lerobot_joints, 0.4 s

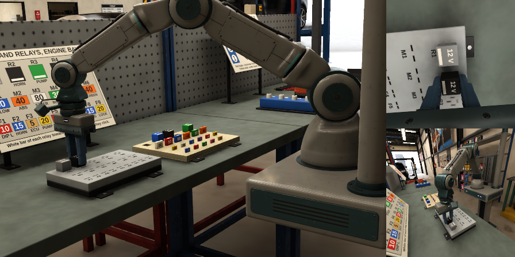R joints -29 52 -3 69 3 59 -63, 630 290 909, 0 0 -100, 100 -2 0, 27. Torso joints 524. Base. Camera -342 1062 1247, 59 -78 -22, -80 -60 -4
{"j1.pos": -28.6, "j2.pos": 51.6, "j3.pos": -2.9, "j4.pos": 69.5, "j5.pos": 2.5, "j6.pos": 59.2, "j7.pos": -63.4, "grip.pos": 24, "t1.pos": 524.2, "forward.pos": 0.0, "left.pos": 0.0, "turn_left.pos": 0.0}

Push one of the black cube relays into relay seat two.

{"j1.pos": -28.4, "j2.pos": 51.9, "j3.pos": -2.7, "j4.pos": 68.8, "j5.pos": 2.5, "j6.pos": 60.0, "j7.pos": -64.0, "grip.pos": 39, "t1.pos": 524.4, "forward.pos": 0.0, "left.pos": 0.0, "turn_left.pos": 0.0}
